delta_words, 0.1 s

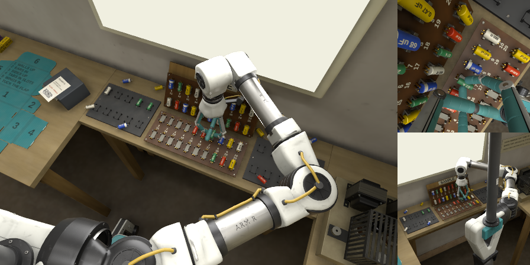R 34 830 436, 3 100 -5, -41 -3 -91, 36, tips 0 53 154, 9 3 201, -9 3 200. Base. Camera 873, -2 88 47, 100 2 0

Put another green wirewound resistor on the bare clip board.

R down 3 tipaway 1 close 15t500500500i485497495m514497495 B500500500
